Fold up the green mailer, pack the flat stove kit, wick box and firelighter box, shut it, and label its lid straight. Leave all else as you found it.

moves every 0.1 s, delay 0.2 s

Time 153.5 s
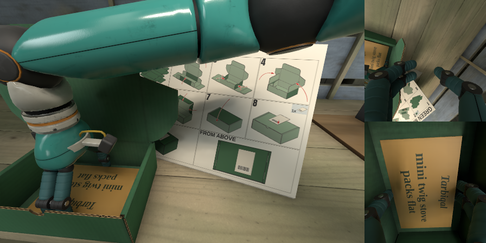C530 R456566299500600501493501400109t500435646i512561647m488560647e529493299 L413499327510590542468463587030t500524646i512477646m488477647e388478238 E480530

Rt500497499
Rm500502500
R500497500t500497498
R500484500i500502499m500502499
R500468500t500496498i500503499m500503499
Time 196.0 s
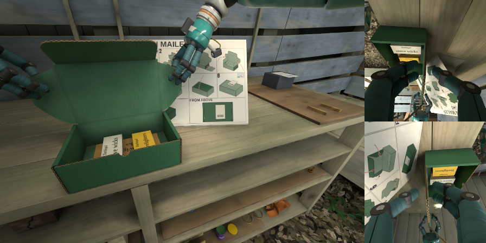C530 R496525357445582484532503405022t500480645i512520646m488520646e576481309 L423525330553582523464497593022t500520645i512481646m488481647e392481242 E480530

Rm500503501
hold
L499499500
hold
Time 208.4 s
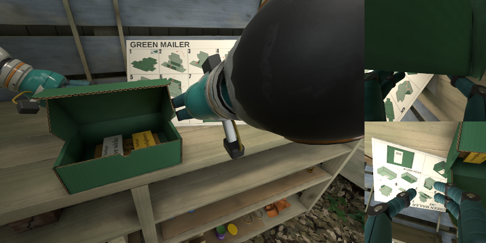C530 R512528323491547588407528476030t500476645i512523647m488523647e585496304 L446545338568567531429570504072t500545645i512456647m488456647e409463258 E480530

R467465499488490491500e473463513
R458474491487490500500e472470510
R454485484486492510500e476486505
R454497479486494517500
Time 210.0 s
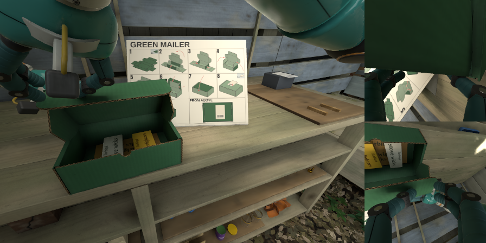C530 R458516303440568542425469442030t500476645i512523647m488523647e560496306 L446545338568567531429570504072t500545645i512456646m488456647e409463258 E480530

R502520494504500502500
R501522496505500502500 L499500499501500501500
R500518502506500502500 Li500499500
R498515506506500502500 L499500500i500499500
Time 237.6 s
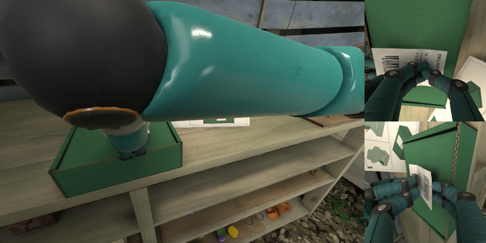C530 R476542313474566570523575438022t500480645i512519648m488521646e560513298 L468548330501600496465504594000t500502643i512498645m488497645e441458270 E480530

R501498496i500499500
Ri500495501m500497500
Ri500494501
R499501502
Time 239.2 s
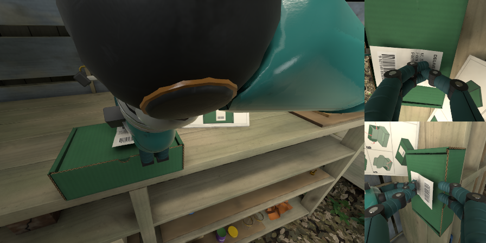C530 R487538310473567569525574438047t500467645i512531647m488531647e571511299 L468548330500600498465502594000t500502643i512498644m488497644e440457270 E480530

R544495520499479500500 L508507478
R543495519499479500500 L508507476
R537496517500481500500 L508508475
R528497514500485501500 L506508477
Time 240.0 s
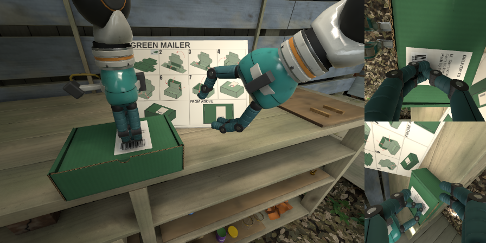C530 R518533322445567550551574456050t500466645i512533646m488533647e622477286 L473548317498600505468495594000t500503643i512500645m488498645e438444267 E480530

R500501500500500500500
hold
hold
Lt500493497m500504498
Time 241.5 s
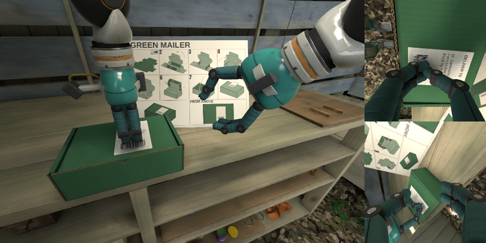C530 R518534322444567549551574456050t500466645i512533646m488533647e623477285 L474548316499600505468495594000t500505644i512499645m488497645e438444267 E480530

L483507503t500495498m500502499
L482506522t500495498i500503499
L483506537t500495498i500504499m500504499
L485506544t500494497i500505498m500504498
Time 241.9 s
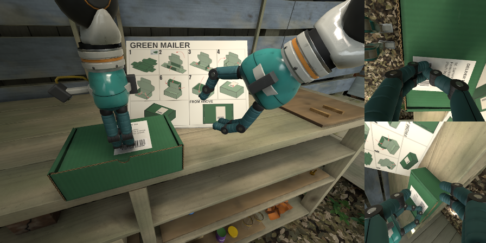C530 R518534322444567549551574456050t500466645i512533646m488533647e623477286 L469548315499600504468496595000t500503643i512498645m488497645e435442266 E480530

L489505541t500493497i500506498m500505498
L496506532m500506498
L506507523t500492496i500507497m500506497
L520507515i500508497m500507497
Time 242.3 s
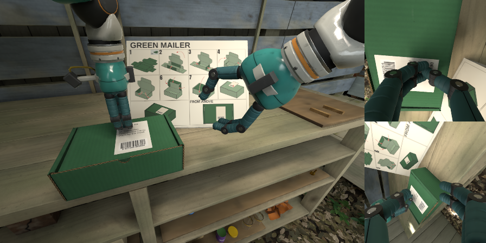C530 R518534322445567549551574456050t500466645i512533646m488533647e623477286 L464548331499600503467497594000t500503643i512498645m488497645e437453269 E480530

L526507505500500500500
L523507488m500506498
L517507472i500507498
L515508460
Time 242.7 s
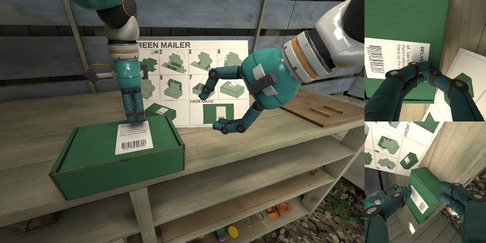C530 R518534322445567549551574456050t500466645i512533646m488533647e623477286 L471548336498600503467496594000t500503644i512500644m488498644e445460271 E480530

L514508455
L513508456
L509503464
L506494476e501481495
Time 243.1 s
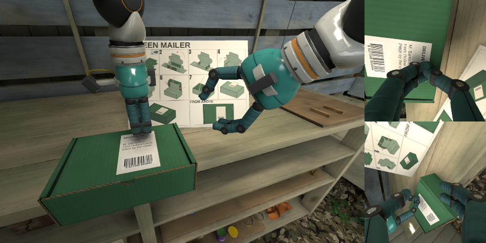C530 R518534322444567549551574456050t500466645i512533646m488533647e623477286 L477548321498600505467495594000t500505644i512501645m488499645e442449269 E480530

L502489489i500506497e501485496
L500490497e500492497
Li500505497e499498499
L500501500i500506497
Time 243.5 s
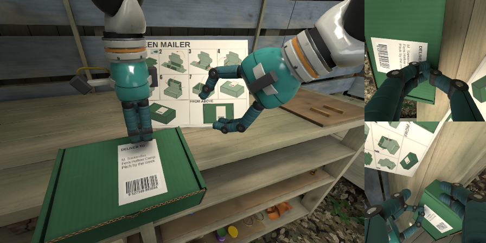C530 R518533322444567549551574456050t500466645i512533646m488533647e623476286 L480544313498600504467496594000t500503644i512500645m488498645e442440267 E480530

hold
L500502501
L499502502
L499503504
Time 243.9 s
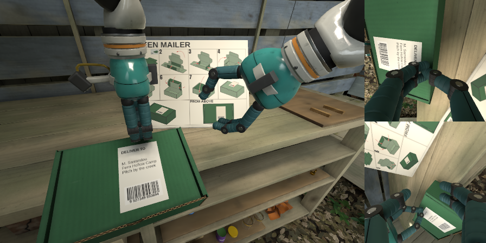C530 R518534322444567549551574456050t500466645i512533646m488533647e623477286 L480544313499600503467496594000t500503643i512499646m488498645e442440266 E480530

L498503505t500496499i500503499m500502499
L498504506t500501500i500499500m500498500
L497505507t500501500i500499500
L497505508t500501500i500499500m500499500
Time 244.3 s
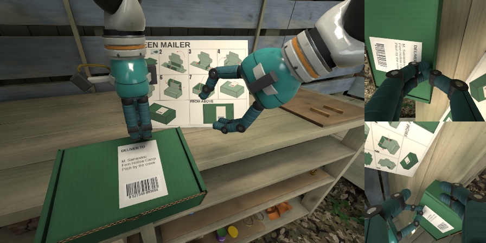C530 R518534322444567549551574456050t500466645i512533646m488533647e623476286 L479544315499600503467496594000t500503644i512499646m488497645e441441267 E480530

L497505508t500501500
L498505508t500499500i500501500m500501500
L498505507t500494497i500505497m500505498
L498505506t500490495i500508496m500507497
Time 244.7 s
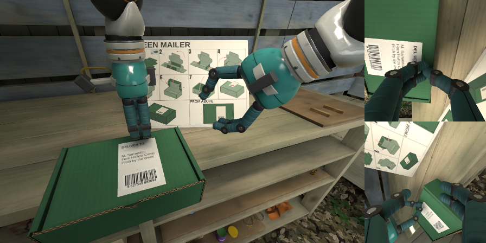C530 R518534322444567549551574456050t500466645i512533646m488533647e623477286 L478546318499600503467497594000t500504644i512498646m488496645e441444267 E480530

L498504504m500507497
L499504503t500491496
L499505502
L500506501
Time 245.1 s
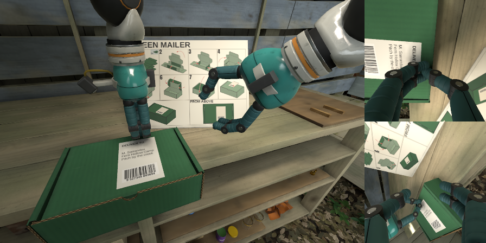C530 R518534322444567549551574456050t500466645i512533646m488533647e623477286 L477547320499600503467497594000t500503643i512499645m488497645e442447268 E480530

hold
hold
R506511494504499505500t500504500i500495500m500495500
R511522486509497511500
R514526479511496514500t500504500i500495500m500495500
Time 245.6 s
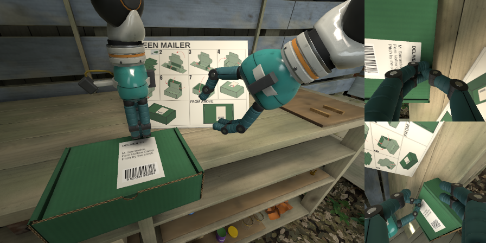C530 R518534322444566550550575457050t500466645i512533646m488533647e623477286 L477548321499600503467497594000t500502643i512499645m488497645e442447268 E480530

R512525477511496514500t500504500i500495500m500495500
R510526474510496513500t500504500i500495500m500495500
R505526466509496511500t500504500i500495500m500495500
R500524458508497510500t500504500i500495500m500495500e508553434
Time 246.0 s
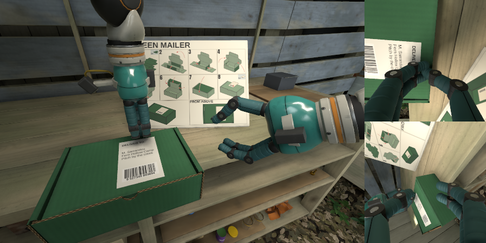C530 R523545312430546555537589472038t500471645i512526646m488527647e632489272 L477547321499600503467496594000t500502643i512499645m488497645e442447269 E480530

R495521455507498508500t500504500i500495500m500495500
R488518457505499506500t500504500i500495500m500495500
R476513464504499504500t500504500i500495500m500495500
R466509471t500504500i500495500m500495500
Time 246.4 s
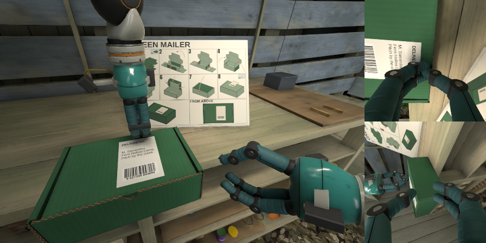C530 R523554294423531555525595483027t500476645i512520646m488521647e636509246 L477547321499600503467496594000t500502643i512499645m488497645e442447269 E480530

R460505478501500501500t500504500i500495500m500495500
R458502483t500504500i500495500m500495500
R457502486t500504500i500495500m500495500
R461502491t500504500i500495500m500495500
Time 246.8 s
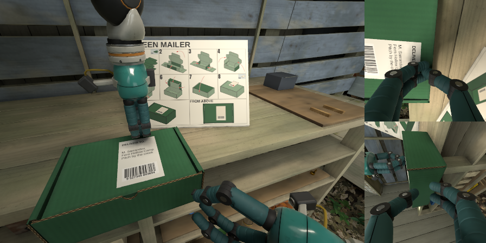C530 R508557282422526556522596486017t500481645i512515647m488515647e627524237 L477547321498600503467496594000t500502643i512499645m488497645e442447269 E480530

R469502500t500504501i500495500m500495500
R479502506t500504501i500495500m500495500
R490501505t500504500i500495500m500495500
R497500502t500506500i500496500m500496500
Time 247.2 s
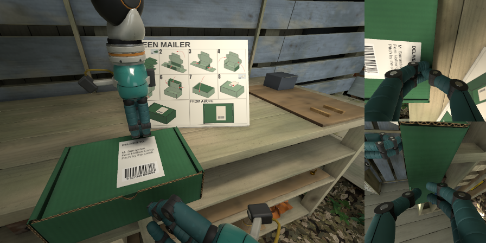C530 R493557280422526556522596486006t500485646i512509647m488509647e614535241 L477547321499600503467496594000t500502643i512499645m488497645e442447269 E480530

R500500501t500506500m500497500
Rt500505500
Rt500502499i500497499m500497499
Rt500506497i500495498m500495498
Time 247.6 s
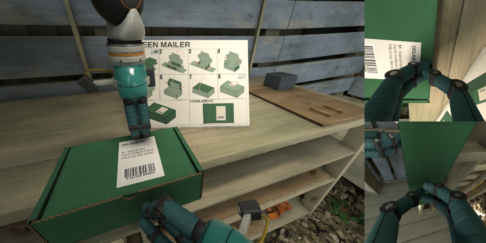C530 R491558281422527556522596486000t500492646i512505647m488505647e611537243 L477547321498600503467496594000t500502643i512499645m488497645e442447269 E480530

R501500501t500509495i500492496m500492496
R501500502t500511495i500492496m500492496
Rt500503499i500498499m500498499
Rt500501500i500499500m500499500
Rm500499500
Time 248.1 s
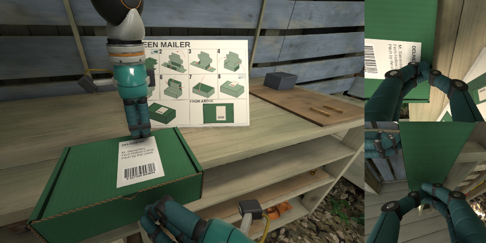C530 R491557281422527556522596486000t500495644i512502646m488502646e611536243 L477547321498600503467496594000t500502643i512499645m488497645e442447269 E480530

Rt500501499
R499500503t500501499i500499499
R498500505
R497501507 L499506502500500500500
R497501507 L498506505
R496500510i500499500 L496506508501500500500
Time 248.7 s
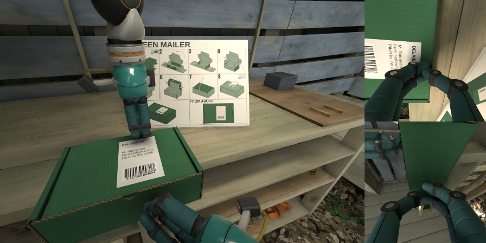C530 R491557282422527556522596486000t500494645i512503646m488503646e611536244 L477547321498600503467496594000t500502643i512499645m488497645e442447269 E480530

R495500513 L495505510501500501500
R494500515 L493505513501500501500
R493500517 L493505515
R492500519 L492505516502500500500
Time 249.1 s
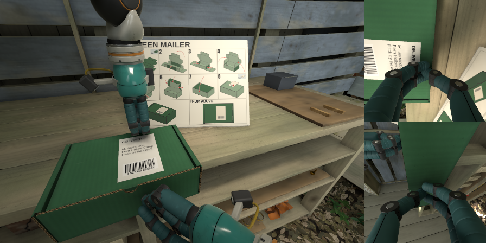C530 R490558285422527556522596486000t500494645i512503645m488503646e610537247 L476547324498600505467495594000t500502643i512499645m488498645e442448269 E480530

R491500519 L492505517502500501500
R491500519 L492505517502500501500
R492500519 L492505517
R492500519 L492505516501500501500
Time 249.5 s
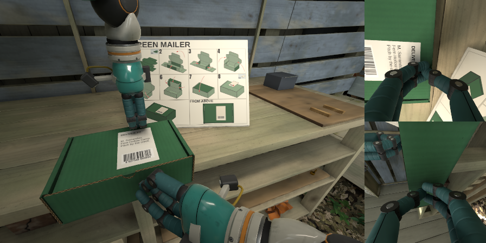C530 R486557292422527556522596486000t500494645i512503646m488503646e606536253 L473547331497600507467492594000t500502643i512499645m488498645e443452270 E480530

R492501517 L493505515502500501500
R493500515 L494505513
R494500514 L495505511501500500500
R496500511 L496505508
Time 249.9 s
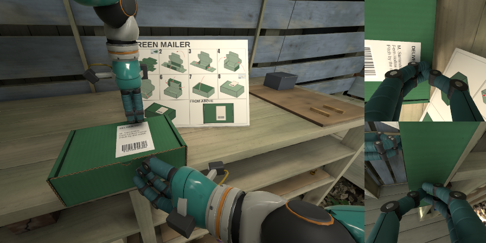C530 R483558299422527556522596486000t500494645i512503646m488503646e603536259 L469547338496599510467489594000t500502643i512499645m488498645e444457271 E480530

R497501508 L497505506
R498501505
L500505501500500500500
hold
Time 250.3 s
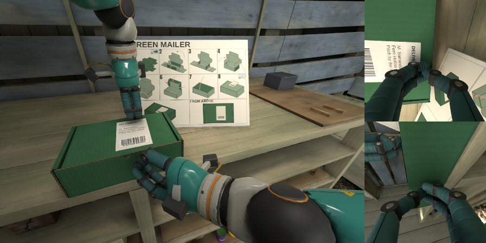C530 R482558304422527556522596486000t500494645i512503646m488503646e601535262 L467547342496599511467488594000t500502643i512499645m488498645e445460271 E480530

hold
L503499497499500500500
L506494493498499500500
L508497492497498499500
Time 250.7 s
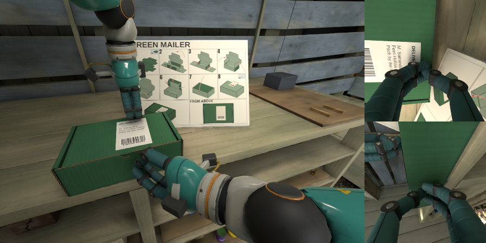C530 R481558304422527556522596486000t500494645i512503646m488503646e601535263 L467547342496599511467488594000t500502643i512499645m488498645e445460271 E480530

L509505491497498499500
L509509486
L507507482
L507506476
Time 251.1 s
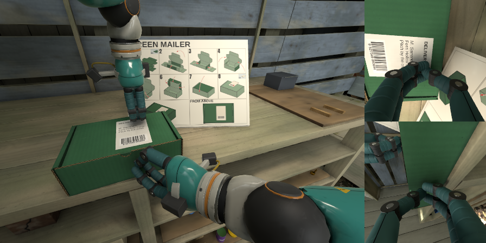C530 R481557304422527556522596486000t500494645i512503646m488503646e601535263 L471547338496600508465491593000t500502643i512499645m488498645e446459271 E480530

L509506472
L509506471
R500500500 L509506471
L509505471
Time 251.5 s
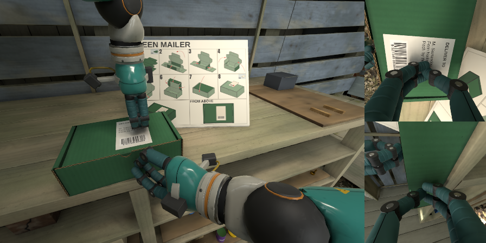C530 R481558304422527556522596486000t500494645i512503646m488503646e601535263 L474548329496600509465491593000t500502643i512499645m488498645e443451270 E480530

L508503473
L505494481
L502486490e500484495
L501486498e501488496
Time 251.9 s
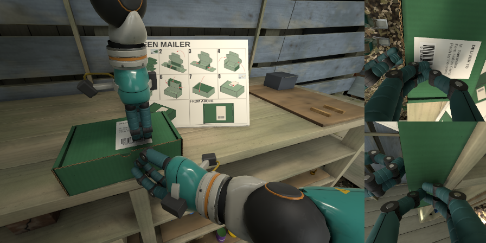C530 R481558304422527556522596486000t500494645i512503646m488503646e601535263 L478548318496600508465491593000t500502643i512499645m488498645e443444268 E480530

hold
hold
hold
L500500500
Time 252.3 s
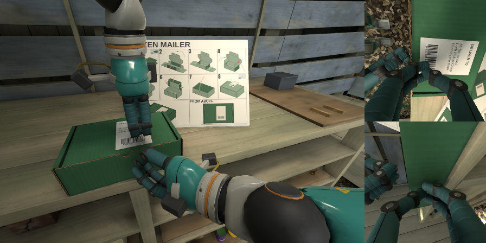C530 R481558304422527556522596486000t500494645i512503646m488503646e601535263 L478544317496600508465492593000t500502643i512499645m488498645e443439266 E480530

hold
R506499496t500499500i500502500m500502500 L495494497t500496497i500503498m500502498
R517498491t500486502i500515502m500515502 L486483494t500513502i500486502m500487502
R529495490t500478501i500529501m500525501 L475476488t500526502i500470502m500473502
R538491494t500475500i500531500m500527500 L465479480t500531503i500464502m500468502
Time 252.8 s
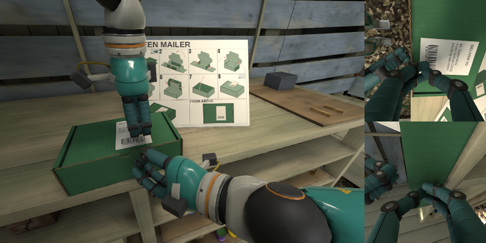C530 R482557303422527556522596486000t500493645i512503646m488503646e602535262 L478543316496600507465492593000t500502643i512499645m488497645e442439266 E480530

R542489501t500479499i500522499m500522499 L458484475t500526500i500474500m500476500
R543488506m500514499 L455487473m500486499
R544487509 L455488473
R544487510e534470482 L455488472499499500500t500502500i500499500m500498500
